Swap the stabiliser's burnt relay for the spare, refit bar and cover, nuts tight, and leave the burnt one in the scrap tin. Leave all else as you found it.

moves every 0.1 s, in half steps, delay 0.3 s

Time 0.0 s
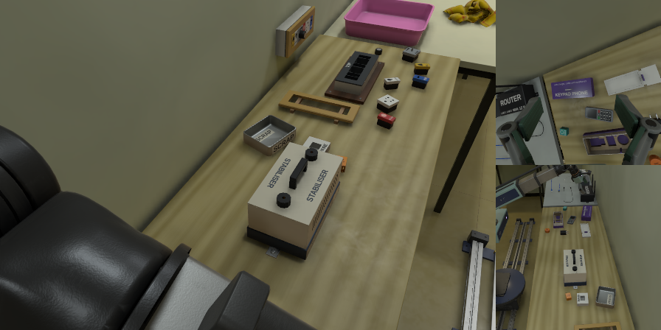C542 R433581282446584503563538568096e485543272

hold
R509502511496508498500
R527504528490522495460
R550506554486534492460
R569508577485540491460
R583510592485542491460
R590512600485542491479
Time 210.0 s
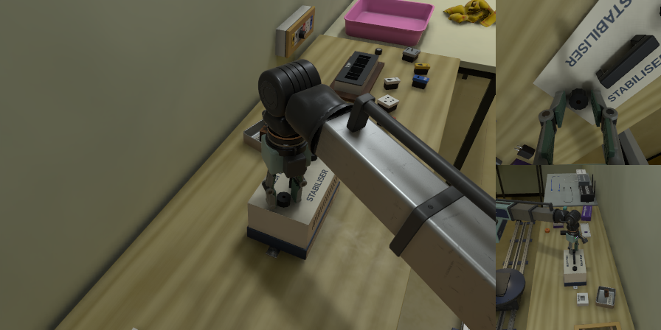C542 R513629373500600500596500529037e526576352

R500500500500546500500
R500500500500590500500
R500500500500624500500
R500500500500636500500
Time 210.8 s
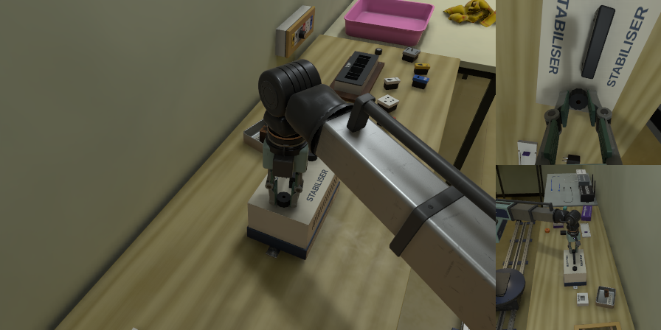C542 R513629373500600500595500469026e526576352

R500500500500642500500
R500500500500642500500
R500500500500642500500
R500500500500640500500
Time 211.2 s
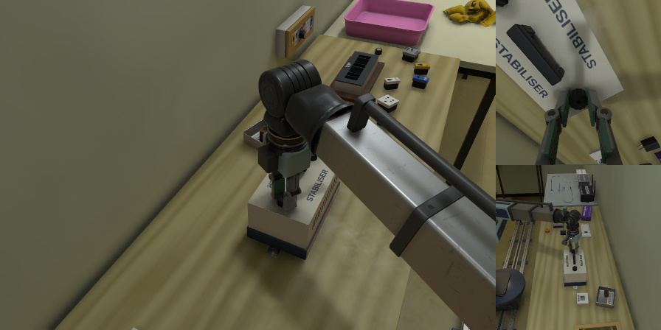C542 R513629373500600500542500409026e526576352

R500500500500640500500
R500500500500640500500
R500500500500642500500
R500500500500642500500
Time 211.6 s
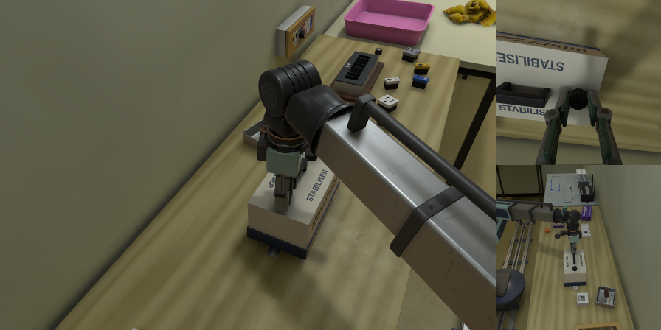C542 R513629373500600500462500408026e526576352

R500500500500642500500
R500500500500642500500
R500500500500642500500
R500500500500642500500
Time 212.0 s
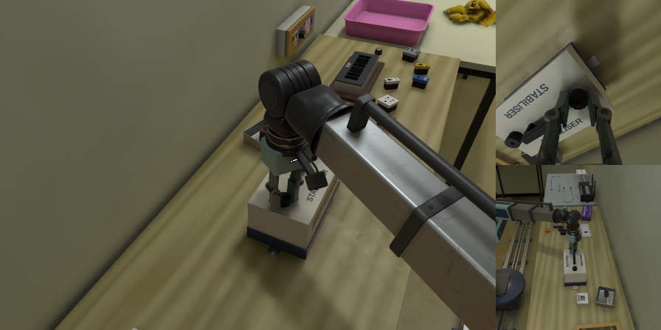C542 R513629373500600500406500465026e526576352

R500500500500642500500
R500500500500640500500
R500500500500640500500
R500500500500640500500
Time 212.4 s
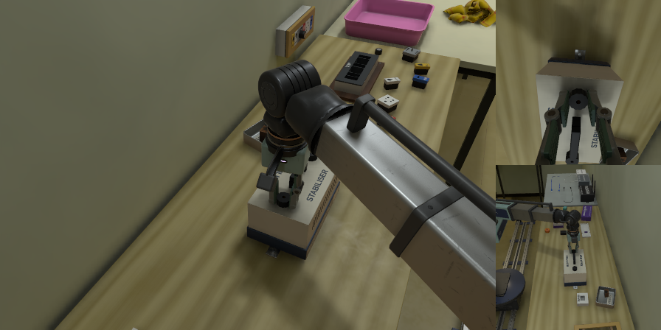C542 R513629373500600500411500545026e526576352

R500500500500642500500
R500500500500642500500
R500500500500642500500
R500500500500634500500
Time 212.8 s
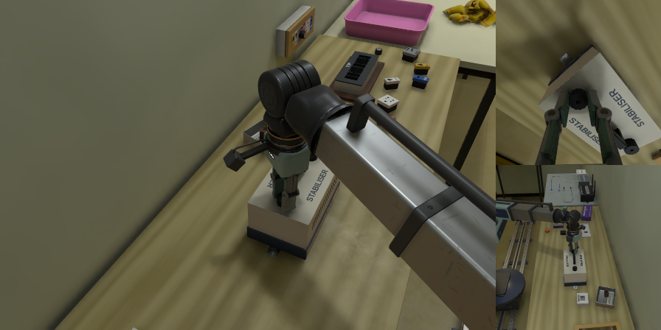C542 R513629373500600500472500596026e526576352

R500500500500596500500
R500500500500552500500
hold
hold
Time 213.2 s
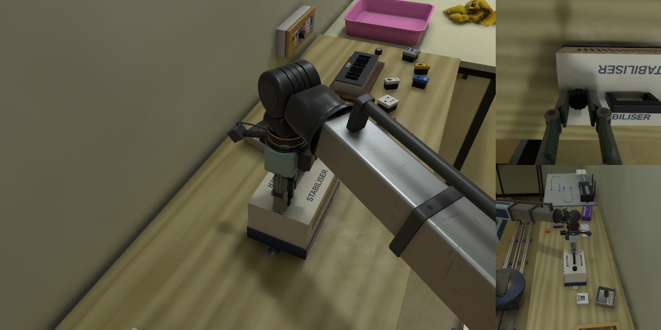C542 R513629373500600500551500586026e526576352

hold
hold
R500500500500496500511
R500500500500486500500
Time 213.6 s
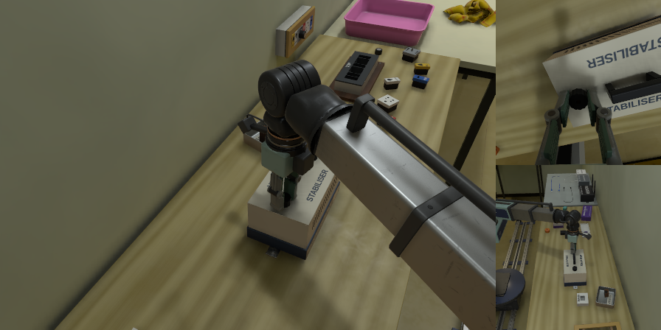C542 R513629373500600500569500573026e526576352

R500500500500448500500
R500500500500408500500
R500500500500376500500
R500500500500364500500
R500500500500360500500
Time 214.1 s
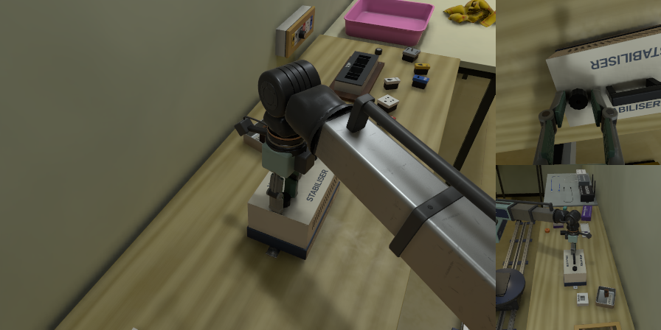C542 R513629373500600500556500583037e526576352

R500500500500360500500
R500500500500360500500
R500500500500360500500
R500500500500360500500
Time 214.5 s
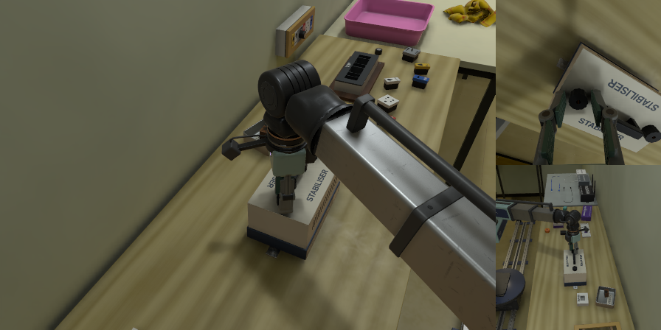C542 R513629373500600500482500598037e526576352

R500500500500358500500
R500500500500358500500
R500500500500360500500
R500500500500360500500
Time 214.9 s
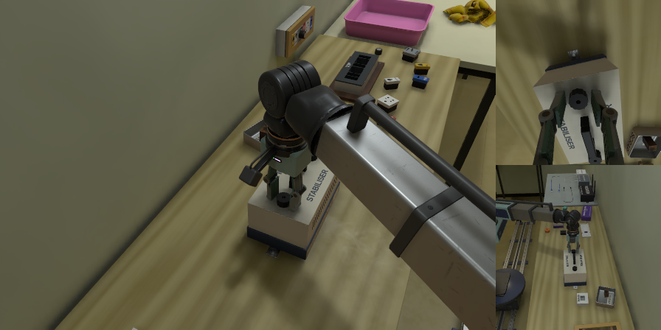C542 R513629373500600500416500554037e526576352

R500500500500360500500
R500500500500360500500
R500500500499360498500
R500500500499360498500
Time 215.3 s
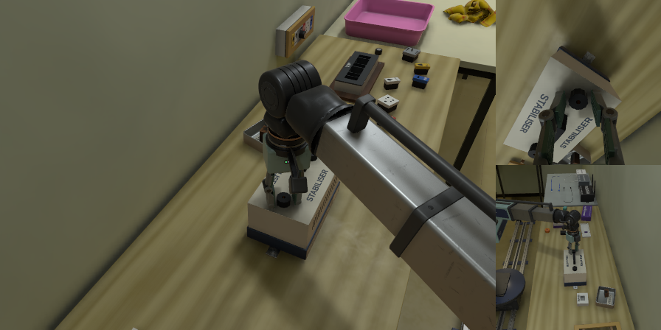C542 R513629373500600500403500476037e526576352

R500500500500358500500
R500500500500358500500
R500500500500358500500
R500500500500360500500
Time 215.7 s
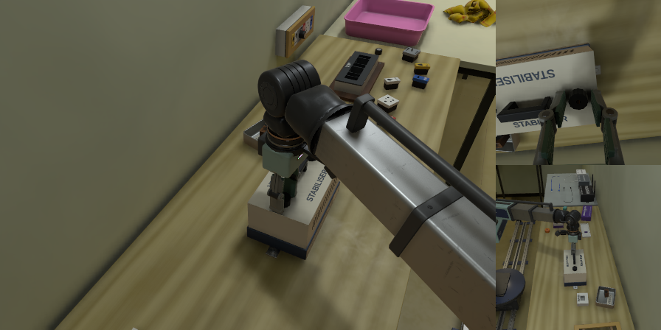C542 R513629373500600500451500413037e526576352

R500500500500360500500
R500500500500360500500
R500500500500360500500
R500500500500360500500
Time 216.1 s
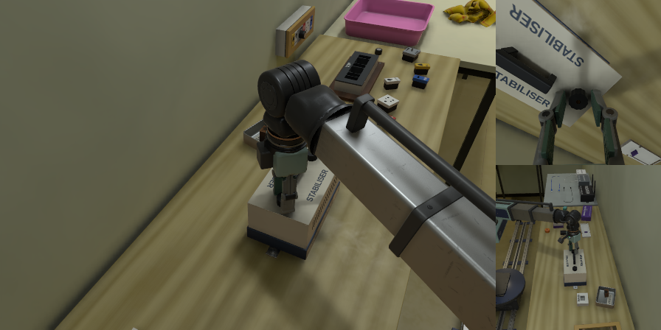C542 R513629373500600500531500405037e526576352

R500500500500360500500
R500500500500360500500
R500500500500366500500
R500500500500404500500
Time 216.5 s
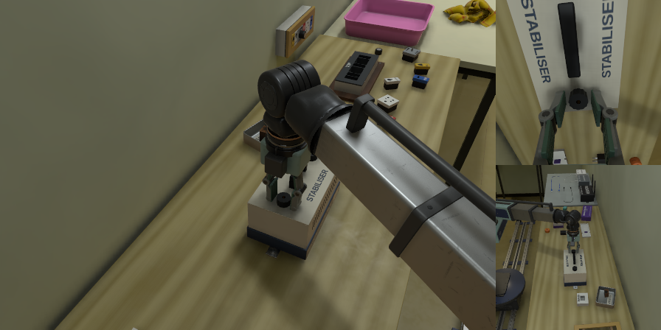C542 R513629373500600500590500457037e526576352

R500500500500448500500
hold
R500500500500496500463
hold
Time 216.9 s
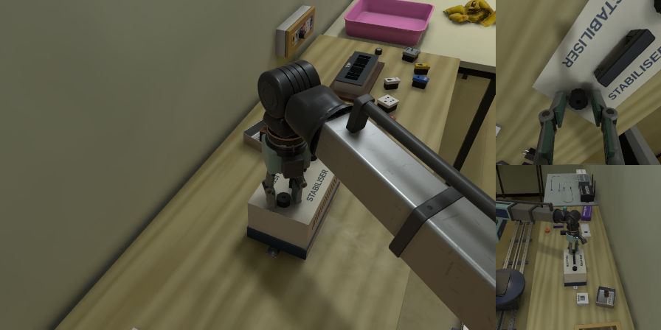C542 R513629373500600500597500525037e526576352

hold
hold
hold
hold
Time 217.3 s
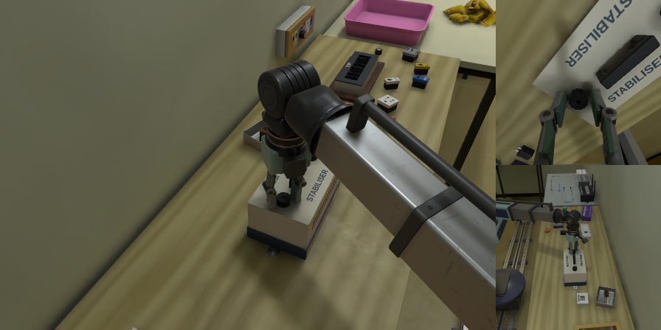C542 R513629373500600500596500529029e526576352

R500500500500508500500
R500500500500546500500
R500500500500590500500
R500500500500624500500
R500500500500636500500
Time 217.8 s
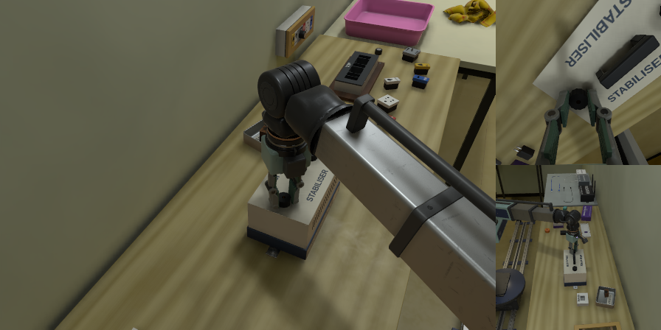C542 R513629373500600500596500528026e526576352

R500500500500640500500
R500500500500640500500
R500500500500642500500
R500500500500642500500
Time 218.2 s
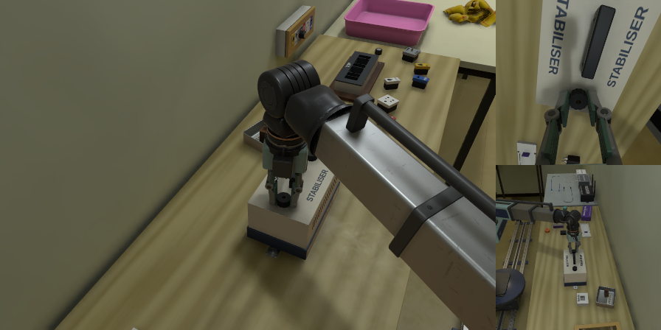C542 R513629373500600500595500469026e526576352

R500500500500642500500
R500500500500642500500
R500500500500642500500
R500500500502642499500
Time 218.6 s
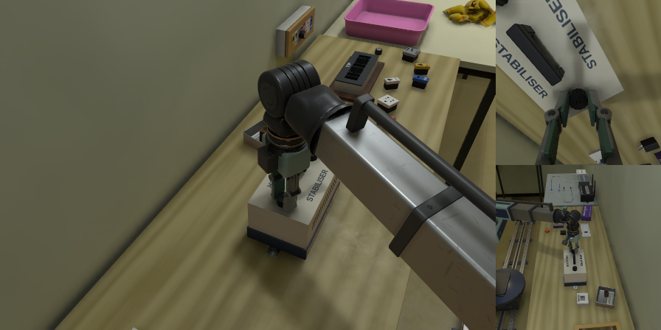C542 R513629373500600500542500409026e526576352

R500500500502640499500
R500500500502640499500
R500500500502642499500
R500500500502642499500
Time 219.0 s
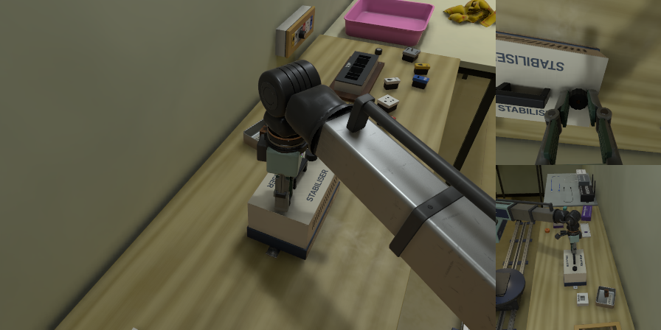C542 R513629373500600500462500407026e526576352

R500500500502642499500
R500500500500642500500
R500500500500642500500
R500500500500642500500
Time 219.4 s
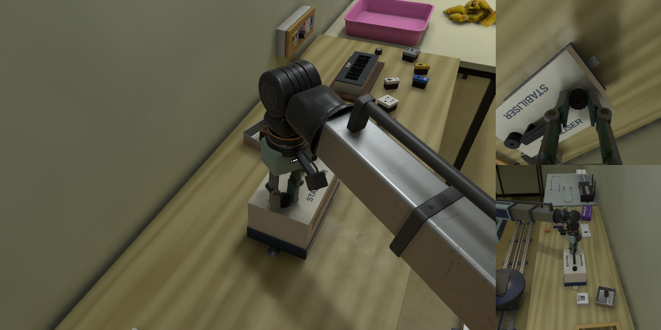C542 R513629373500600500406500465026e526576352

R500500500499640498500
R500500500499640498500
R500500500500640500500
R500500500500642500500
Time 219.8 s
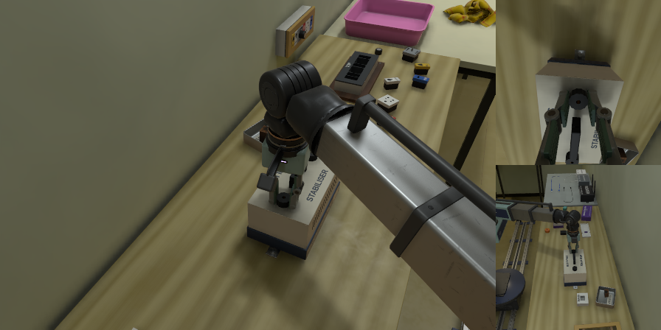C542 R513630373500600500411500545026e526576352

R500500500500642500500
R500500500500642500500
R500500500500642500500
R500500500500634500500
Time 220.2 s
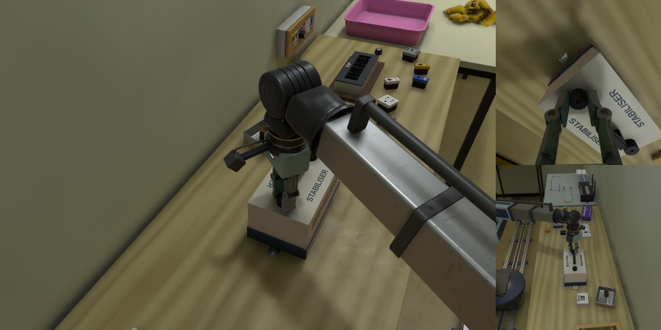C542 R513630373500600500472500596026e526576352

R500500500500596500500
hold
R500500500500518500500
hold
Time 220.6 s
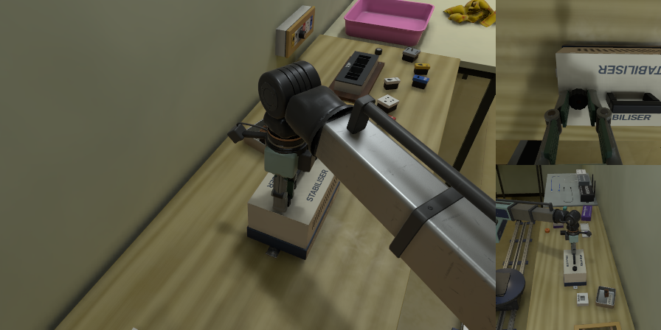C542 R513630373500600500551500586026e526576352

hold
hold
R500500500500496500511
R500500500500486500500
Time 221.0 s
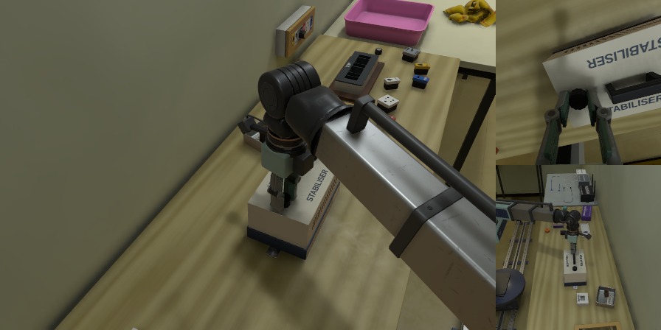C542 R513630373500600500569500573026e526576352

R500500500500450500500
R500500500500412500500
R500500500500382500500
R500500500500370500500
R500500500500368500500
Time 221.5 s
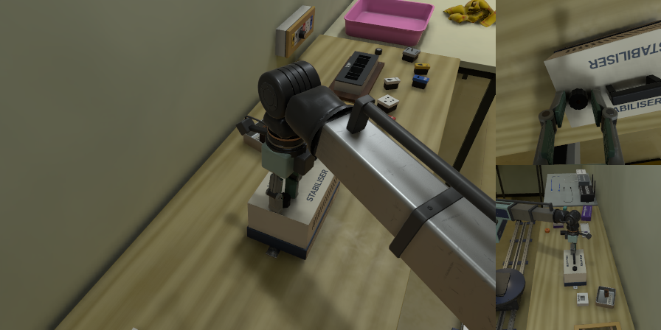C542 R513630373500600500562500579037e526576352

R500500500499366498500
R500500500499366498500
R500500500499366498500
R500500500500366500500
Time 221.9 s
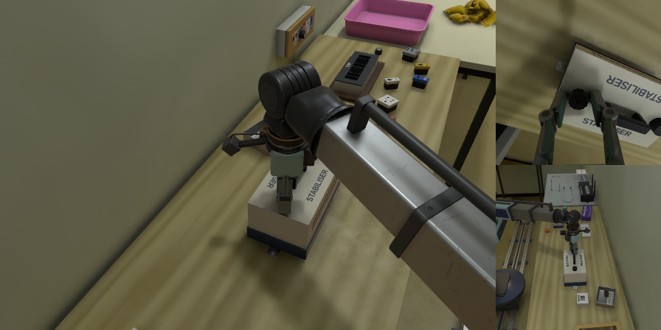C542 R513630373500600500496500600037e526576352

R500500500500366500500
R500500500500366500500
R500500500500366500500
R500500500500366500500
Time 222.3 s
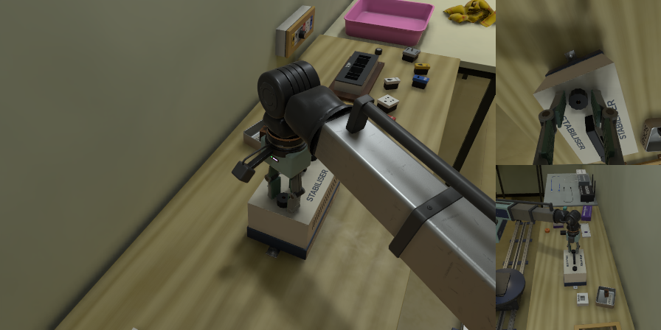C542 R513630373500600500427500568037e526576352

R500500500500366500500
R500500500499366498500
R500500500499366498500
R500500500500368500500
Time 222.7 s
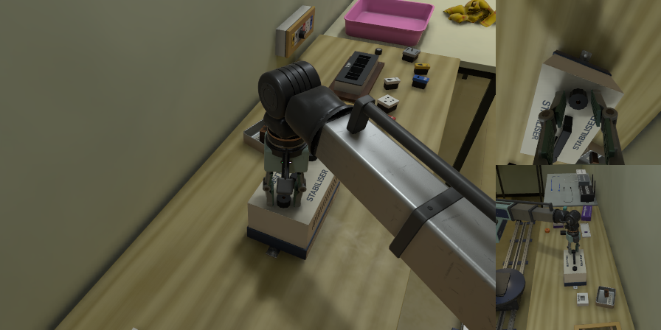C542 R513630373500600500400500497037e526576352

R500500500500368500500
R500500500500366500500
R500500500500372500500
R500500500500408500500
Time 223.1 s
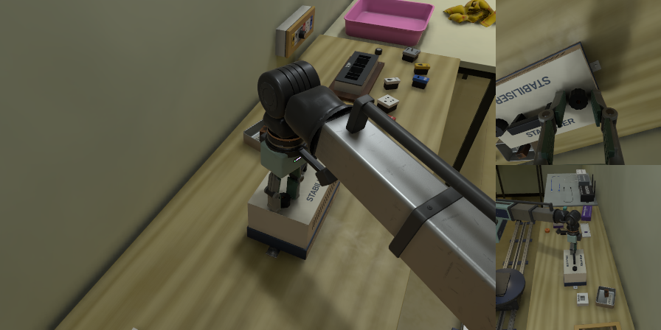C542 R513630373500600500431500427037e526576352

hold
hold
R500500500500496500463
hold
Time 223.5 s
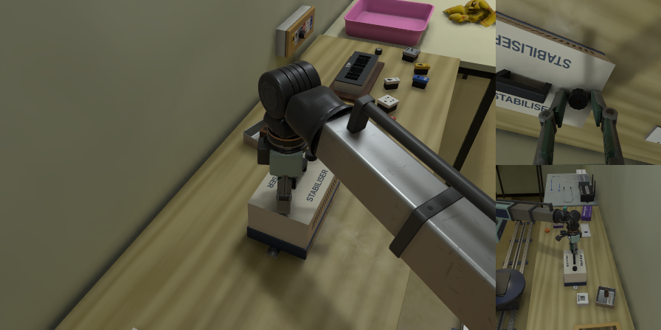C542 R513630373500600500496500400037e526576352

hold
hold
R500500500500508500500
R500500500500544500500
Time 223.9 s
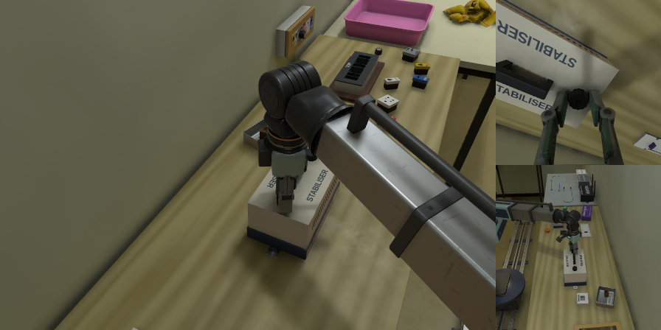C542 R513630373500600500504500400026e526576352

R500500500500586500500
R500500500500616500500
R500500500500628500500
R500500500500632500500
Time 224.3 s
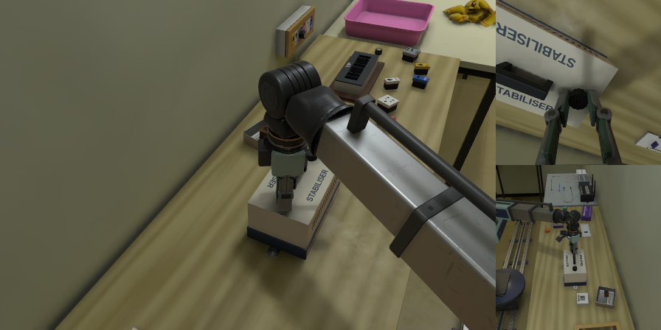C542 R513630373500600500497500400026e526576352

R500500500500634500500
R500500500500634500500
R500500500500632500500
R500500500500632500500
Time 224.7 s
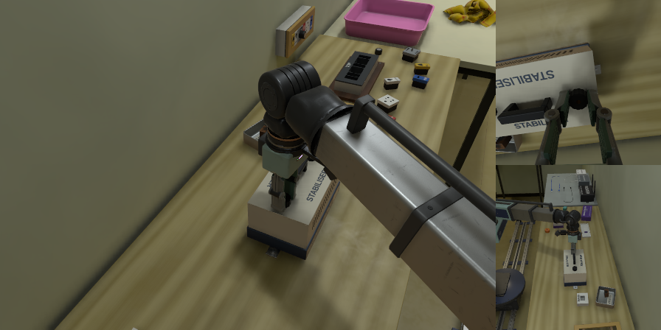C542 R513630373500600500433500426026e526576352

R500500500500632500500
R500500500500634500500
R500500500500634500500
R500500500500634500500
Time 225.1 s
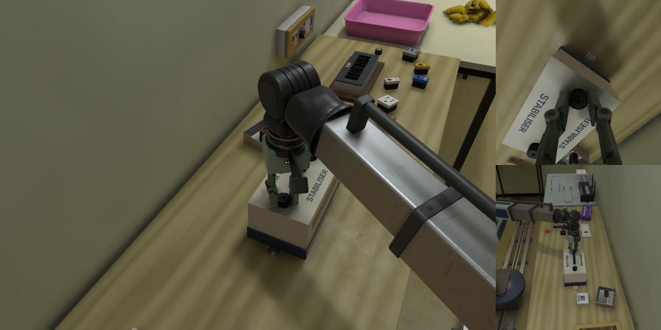C542 R513630373500600500400500493026e526576352

R500500500500632500500
R500500500500634500500
R500500500500636500500
R500500500500638500500
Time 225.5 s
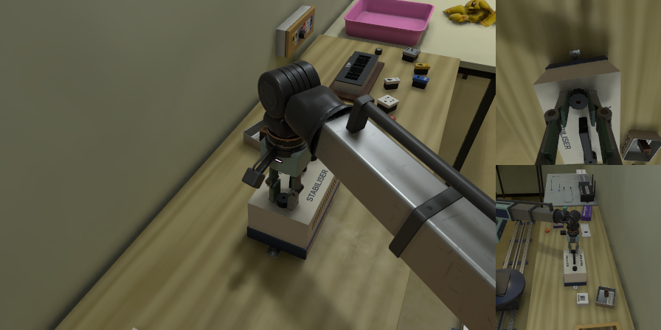C542 R513630373500600500424500565026e526576352

R500500500500634500500
R500500500502620499500
R500500500500602500500
R500500500500588500500
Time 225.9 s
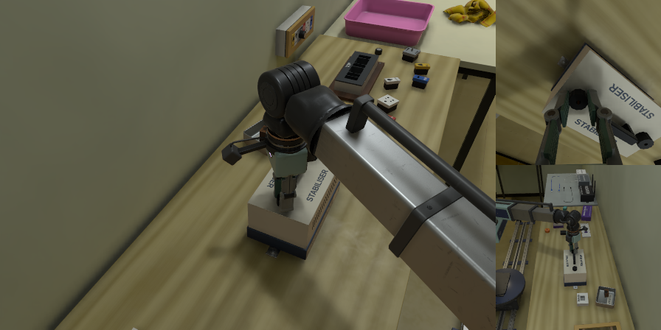C542 R513630373500600500489500599026e526576352

R500500500500578500500
R500500500500556500500
hold
R500500500500514500500
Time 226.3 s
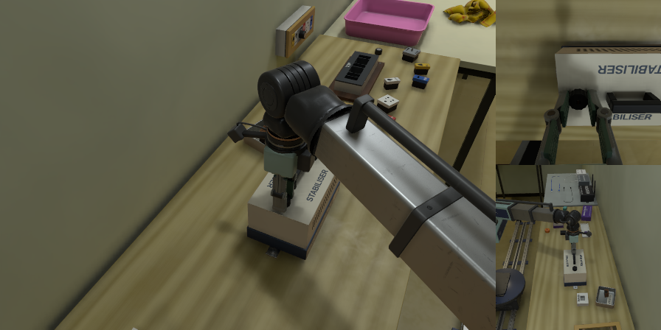C542 R513630373500600500548500588026e526576352

hold
hold
hold
R500500500500504500514
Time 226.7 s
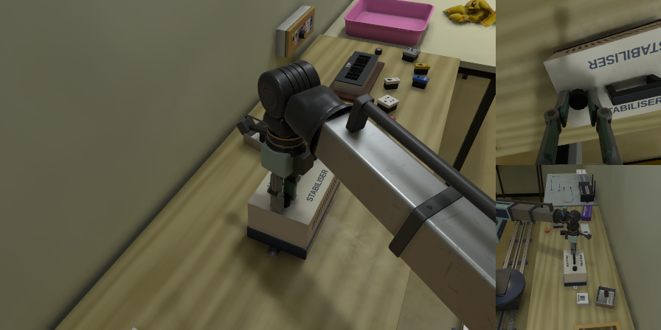C542 R513630373500600500567500574026e526576352

hold
hold
hold
R500488500
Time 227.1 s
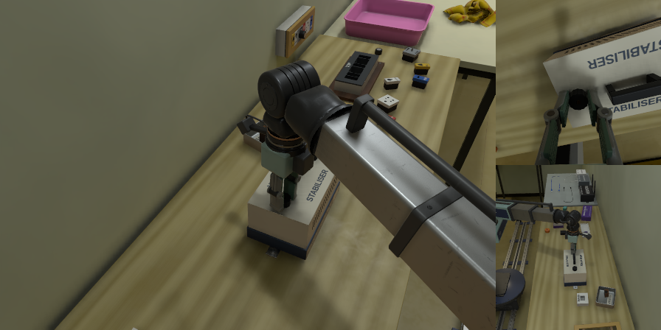C542 R513630373500600500568500574034e526576352

R500468500
R502444496504494502500
R505424492511486507500
R512414481518478510540
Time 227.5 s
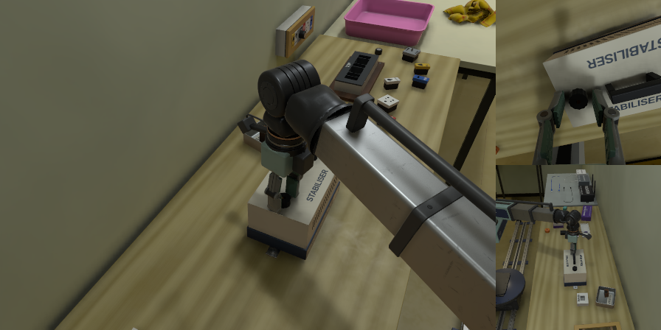C542 R513629373500600500568500573040e526576352

R519410467521476511500
R529414452522474510500
R536418440522474510500
R539430441524474509500
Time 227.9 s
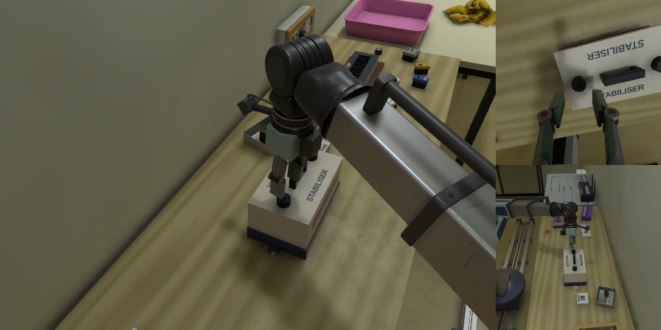C542 R514616371496600506562498578040e528567349

R531446451524474509500
R521466466519478505500
hold
R504494495506494501500
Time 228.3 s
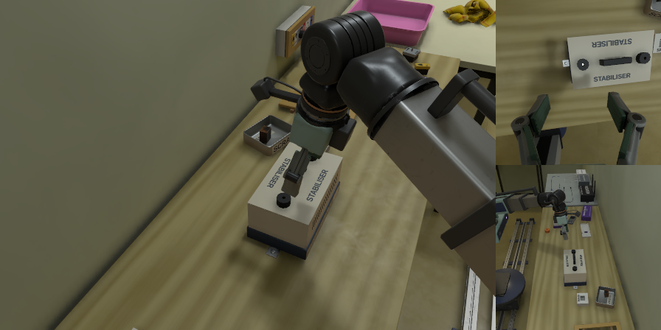C542 R520603362489598519550489586080e537556333

hold
hold
R500500500
hold
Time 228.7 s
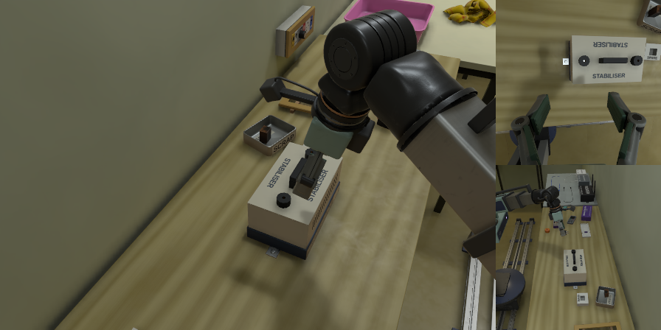C542 R522600359485596524543484589080e542554325

hold
hold
hold
hold
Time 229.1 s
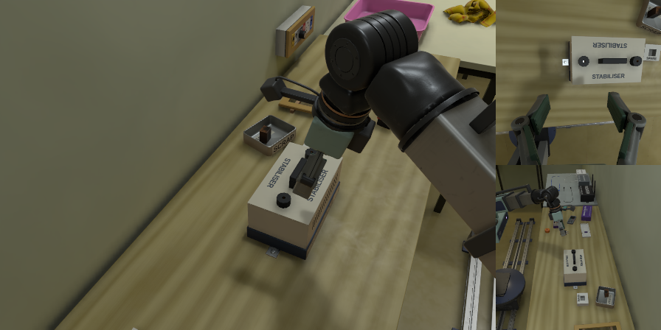C542 R522599359485596525543484589080e543554325

hold
hold
hold
hold
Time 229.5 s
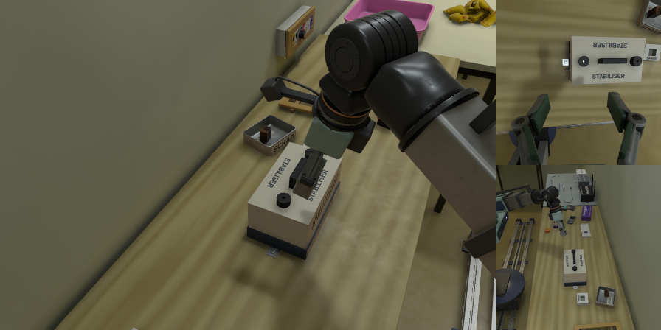C542 R522599359485596525543484589080e543554325

done
